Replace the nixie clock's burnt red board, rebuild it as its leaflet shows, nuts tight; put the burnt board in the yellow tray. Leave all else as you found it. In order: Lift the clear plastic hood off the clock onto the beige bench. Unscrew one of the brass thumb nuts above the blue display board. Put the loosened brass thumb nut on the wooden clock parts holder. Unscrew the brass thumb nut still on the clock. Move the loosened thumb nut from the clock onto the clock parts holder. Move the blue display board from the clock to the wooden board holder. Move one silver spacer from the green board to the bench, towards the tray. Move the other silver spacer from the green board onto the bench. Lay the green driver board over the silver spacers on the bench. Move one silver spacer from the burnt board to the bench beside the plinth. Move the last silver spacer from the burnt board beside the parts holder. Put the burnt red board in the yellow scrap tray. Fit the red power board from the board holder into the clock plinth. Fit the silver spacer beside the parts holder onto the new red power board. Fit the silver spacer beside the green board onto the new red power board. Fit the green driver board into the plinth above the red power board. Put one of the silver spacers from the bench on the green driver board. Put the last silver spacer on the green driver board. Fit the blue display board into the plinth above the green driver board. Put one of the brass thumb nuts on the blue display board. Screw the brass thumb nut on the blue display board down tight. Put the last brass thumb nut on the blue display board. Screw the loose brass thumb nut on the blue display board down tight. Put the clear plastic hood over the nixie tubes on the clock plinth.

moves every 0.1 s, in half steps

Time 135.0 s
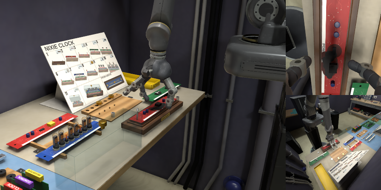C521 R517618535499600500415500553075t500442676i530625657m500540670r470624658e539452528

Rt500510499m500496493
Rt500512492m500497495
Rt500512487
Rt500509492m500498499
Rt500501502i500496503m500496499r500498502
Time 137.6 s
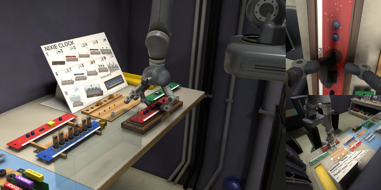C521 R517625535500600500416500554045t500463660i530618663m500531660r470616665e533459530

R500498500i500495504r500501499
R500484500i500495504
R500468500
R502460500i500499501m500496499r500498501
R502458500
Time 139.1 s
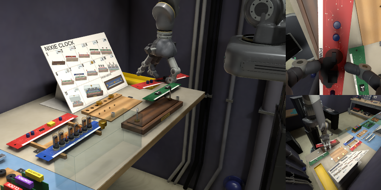C521 R525602556500600499438500578045t500463659i530616665m500532661r470611668e557442534

R521500581500534500500
R519498583500536500500
R513498582502534498500
R511500582502534498500e504516537
R507506583500536500500e504520541
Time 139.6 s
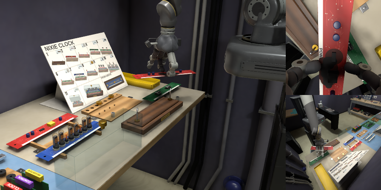C521 R530602579500600499467501594045t500463659i530616665m500532661r470611668e560445545

R505512585500536502500e496528540
R499516582502534500500e490532539
R493518580502534500500e484536538
R489520581502534500500
R483522583500534500500
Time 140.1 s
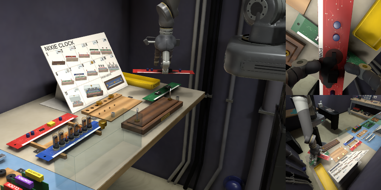C521 R529607602500600499501501600045t500463659i530616665m500532661r470611668e556455556

R475522580500534500500
R470520575502534500500
R464520572502536502500
R458520570502536502500
R452522569502534500500
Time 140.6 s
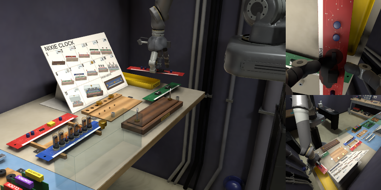C521 R520613624499600498536502593045t500463659i530616665m500532661r470611668e548470565

R445522564502530500500
R433524563502518500500
R427524560
R436520549
R450514533
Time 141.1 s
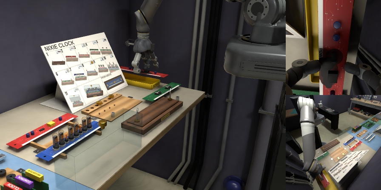C521 R502619640500600498549502587045t500463659i530616665m500532661r470611668e539492571

R472506515
hold
hold
hold
R489502507502500502500
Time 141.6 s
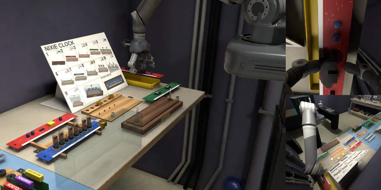C521 R499620642499600499549501587045t500463659i530616665m500532661r470611668e538495571

R478504514504500504500
R472506515503500506500
R472508515503500508500
R479512512505500511500
R487514509507500513500
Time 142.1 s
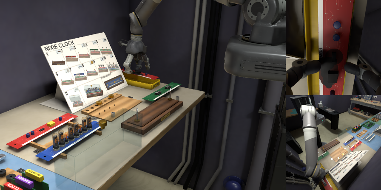C521 R493622646494600502549501587045t500463659i530616665m500532661r470611668e539500573

R496514504509500513500
R500512500507500513500
R500508498505500511500
R502508498505500507500
R502506500504500504500
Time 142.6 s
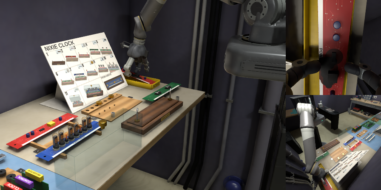C521 R491626647483598508548501588045t500463659i530616665m500532661r470611668e542496574

R500504500502500504500t500502499i500501499
Rt500501500i500501500m500498500
Rt500499501m500501500
Rt500498503m500503500
Rt500496506m500504500
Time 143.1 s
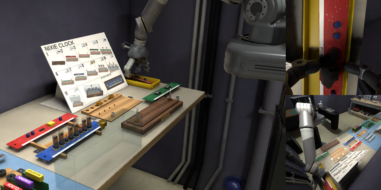C521 R491627647481598509548501588047t500462660i530614666m500532661r470611668e543496575

Ri500504497m500507506r500504497
Rt500499501i500506495m500505505r500509493
Ri500509493r500511492
Ri500505495
Ri500505496m500502502
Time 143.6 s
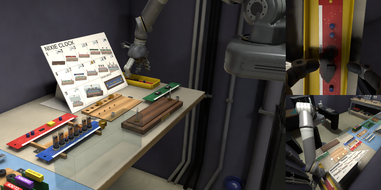C521 R491626647481598509548501587054t500460664i530620661m500537665r470621660e543496575

R502502498t500499500m500503502
R511494493
R524482487m500504502
R536468480m500501500
R543460477i500501499r500501499
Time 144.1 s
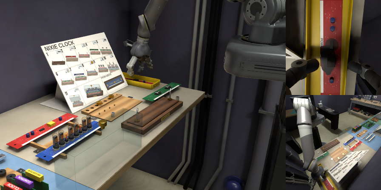C521 R496622644481598509548501588057t500459664i530623659m500540667r470622659e545488574

R537466478m500499499r500502498
R526476483i500502498m500499499
R513488491500500500500
Rr500501499
hold
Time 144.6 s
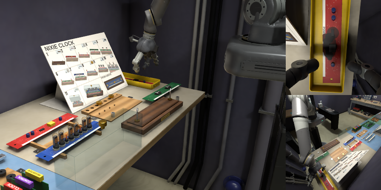C521 R502617640481598510548501587056t500459664i530625657m500539666r470624657e549480572

hold
Rt500498502i500498502m500502502r500499501
Rt500486510i500490508m500512508r500491508
Rt500467514i500479515m500532513r500479515
Rt500460511i500472518m500538511r500471518
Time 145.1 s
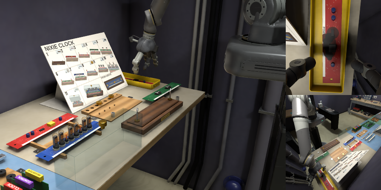C521 R502617641481598509548501587086t500445674i530615665m500554675r470616665e549480572

Rt500466503i500476513m500532504r500475513
Rt500481499
Rt500489497m500511498
Rt500494498r500498501
hold
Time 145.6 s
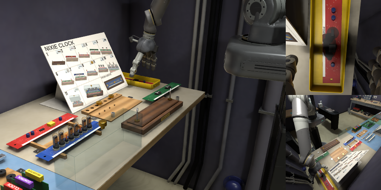C521 R502617641481598509548501587152t500410677i530591678m500589678r470591678e549480572

R493496489500498500500t500506500i500491501m500491500r500490501
R481486468498490498500t500512500i500487500m500488500r500487500
R468476444498482498500t500511500i500489500m500489500r500489500
R458468427500478498500t500509499i500490499m500490499r500490499
R455464418500476496500t500507500i500489500m500489500r500489500
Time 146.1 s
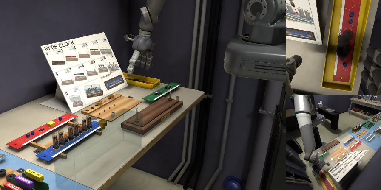C521 R496612629481598507538501593131t500421676i530576678m500575678r470576678e547474566

R451464416498474496500t500506500i500489500m500489500r500489500
R451464416498474496500t500506500i500488500m500488500r500488500e487468458
R451464418498474496500t500507499i500488500m500489500r500489500e487470456
R451464418500474496500t500508499i500488500m500488500r500489500e485472454
R451464416500474496500t500509499i500488500m500488500r500488500
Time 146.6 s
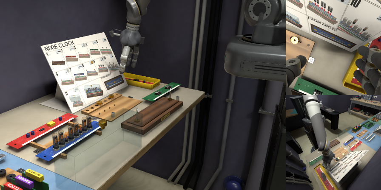C521 R482602606483599503513500599103t500431676i530558678m500557678r470558678e542464553

R451464416498474496500t500510500i500488500m500488500r500488500
R451466416498474496500t500510500i500488500m500488500r500488500
R451470414501474494500t500511500i500495500m500495500r500495500
R449472414500474496500t500511500i500495500m500495500r500495500
R449474414500474496500t500510500i500496500m500496500r500496500
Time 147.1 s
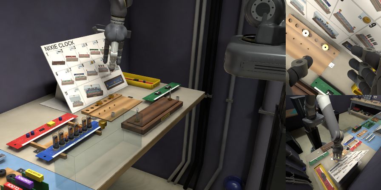C521 R469593584487599500490499600077t500443676i530545678m500544678r470545678e538459540

R451474416500474496500t500512500
R449476414502474496500t500502500
R449482412502472496500t500504499i500496499m500496499r500496499
R449488412500472496500t500501500i500499500m500499500r500499500
R449492414500472496500t500505500i500498500m500498500r500498500
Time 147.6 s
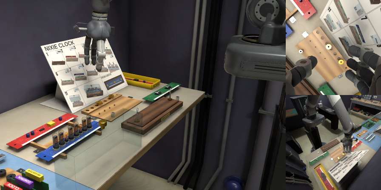C521 R454587557491600498462498593062t500453676i530539678m500539678r470539678e533459528

R447492412502472498500t500503500i500501500m500502500r500501500
R448492410502474498500t500503500i500499500m500499500r500499500
R450498410502474498500i500501500m500501500r500501500
R449506412502472498500m500501500
R451520416502474498500
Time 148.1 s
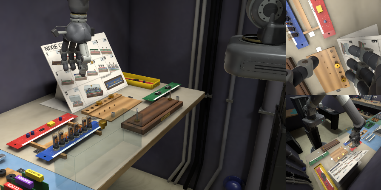C521 R439586533494600499439498579060t500457676i530540678m500540678r470540678e525464518

R454540422502476498500
R458558429502478498500
R461568433502480500500
R463572435502480500500
R463572437504480500500
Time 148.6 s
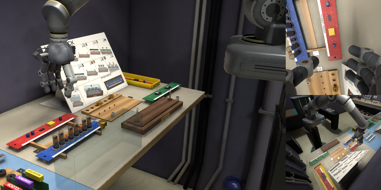C521 R428602513497600500423498564060t500457676i530540678m500540678r470540678e513480509

R465574438504482500500
R467574438502482500500
R470564446502484502500
R476550459502486502500
R485530476500492502500
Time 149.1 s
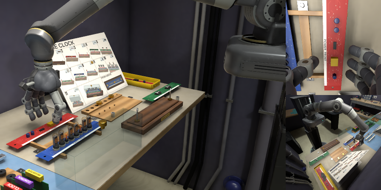C521 R419619498497600502414497552060t500457676i530540678m500540678r470540678e506501500

R493512489
R498500500
hold
hold
R500520502
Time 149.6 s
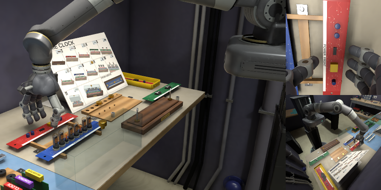C521 R418622496497600502413496550060t500457676i530540678m500540678r470540678e505503500

R498538502
R500540500
R500526500
R500512500
hold
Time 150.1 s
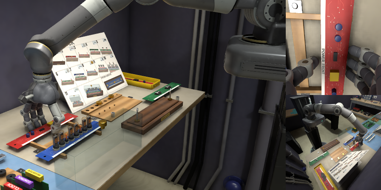C521 R418630496497600502413496550060t500457676i530540678m500540678r470540678e504510500

hold
Rt500504500i500496500m500496500r500496500
Rt500505500i500495500m500495500r500495500
Rt500505500i500495500m500495500r500495500
Rt500501500i500496500m500495500r500495500
Rt500507499m500497500r500497500
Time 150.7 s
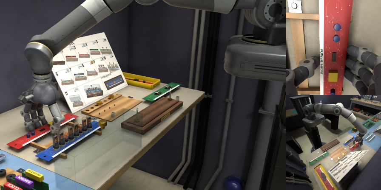C521 R418630496497600502413496550053t500459676i530536678m500536678r470536678e504510500

Rt500515497i500494499m500495499r500494499
Rt500521495i500492498m500492498r500492498
Ri500491498r500491498
Rt500521495i500489498m500489498r500489498
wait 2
R500484500
R502466500
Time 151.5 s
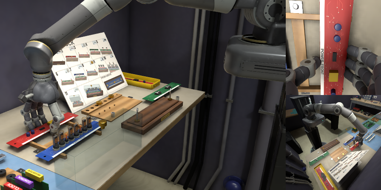C521 R418628496497600502413496550050t500462676i530536678m500536678r470536678e504509500

R508438503
R519422508e515424512
R546434519e526406521
R573458530e532404524
R587468534e538408524
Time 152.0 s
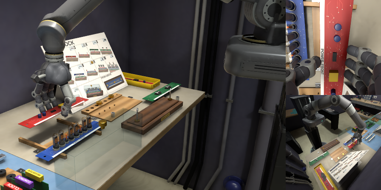C521 R430613501496600502413495550050t500462676i530536678m500536678r470536678e510486503

R593470534500502498500t500519495e541414527
R597476537e544422523
R596482539
R598490539
R598494539500502498500
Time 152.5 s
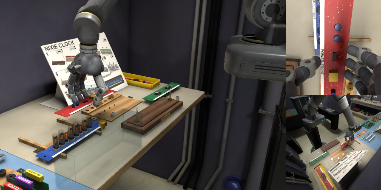C521 R457608511496600502414495550050t500462676i530536678m500536678r470536678e523465510

R598494539
R598494537498502498500
R598494539
R598494539500502498500
R597494537
